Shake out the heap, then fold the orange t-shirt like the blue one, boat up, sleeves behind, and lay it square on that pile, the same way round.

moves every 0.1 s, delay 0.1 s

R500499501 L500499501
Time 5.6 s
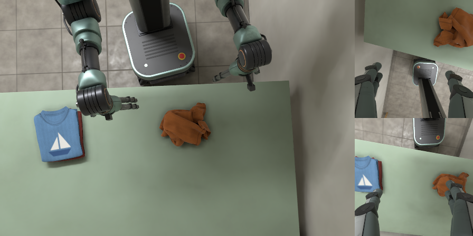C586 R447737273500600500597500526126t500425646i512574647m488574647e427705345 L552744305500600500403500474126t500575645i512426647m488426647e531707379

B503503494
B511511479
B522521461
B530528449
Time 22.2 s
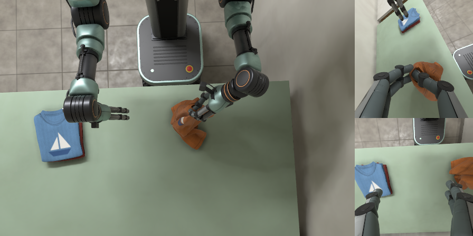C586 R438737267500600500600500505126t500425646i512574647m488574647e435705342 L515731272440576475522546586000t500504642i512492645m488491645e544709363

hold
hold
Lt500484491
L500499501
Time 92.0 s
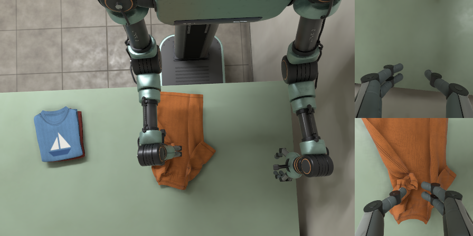C586 R493781236524597501597476497030t500476646i512523647m488523647e474732314 L599773223486599491495509600043t500531646i512470647m488470647e599725307

R484490501503515501500
R482490501503515500500
R480491501504514500500
R480492500504514500500
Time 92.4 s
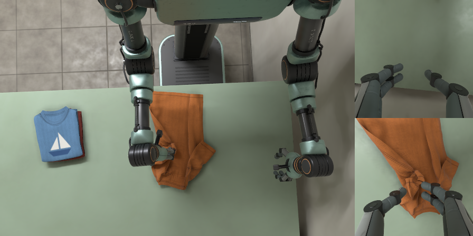C586 R486778235524597501594477475030t500476646i512523647m488523647e468732314 L599773223486599491495509600043t500531646i512470647m488470647e599725307

R478493500503514500500
R476494500503514500500
R474494501504514500500
R474494501504514500500
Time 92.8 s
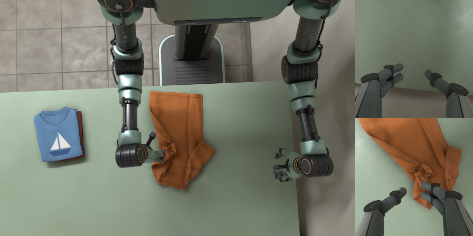C586 R476775235524597501587479455030t500476646i512523647m488523647e460732313 L599773223486599491495509600043t500531646i512470647m488470647e599725307

R472496500503514500500
R471497500503514500500
R472498501503513500500
R482498501502508500500
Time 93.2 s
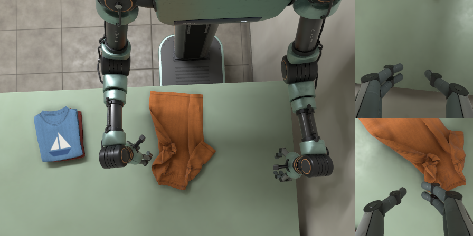C586 R466774234524597501577481439030t500476646i512523647m488523647e448730313 L599773223486599491495509600043t500531646i512470647m488470647e599725307

R493499501
hold
hold
hold
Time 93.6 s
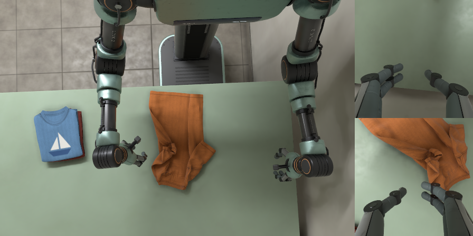C586 R461774234524597501572483433030t500476646i512523647m488523647e444729313 L599773223486599491495509600043t500531646i512470647m488470647e599725307

B500499500
B500490500
B500475500
B500460501
